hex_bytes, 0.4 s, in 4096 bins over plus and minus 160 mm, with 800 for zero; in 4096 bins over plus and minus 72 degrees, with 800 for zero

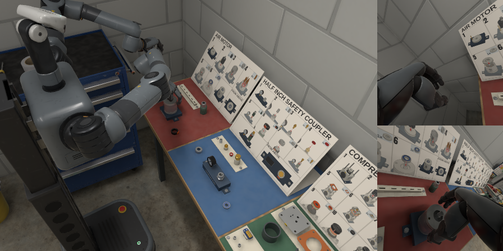R -95 946 1113, 2 100 2, 95 -1 -31, 77, tips 17 0 124, 28 94 125, 6 93 124, -13 41 63. L -165 848 1362, 19 93 32, -47 37 -80, 26, tips 17 -26 123, 25 -68 124, 6 -68 124, -13 -41 67. Base. Camera 1861, 0 71 70, 100 0 0

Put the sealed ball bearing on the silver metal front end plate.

7F98037C380080080033380080080080080080080080080080480281C800800800800800800B9D800800800800800800800800800800800800800800800
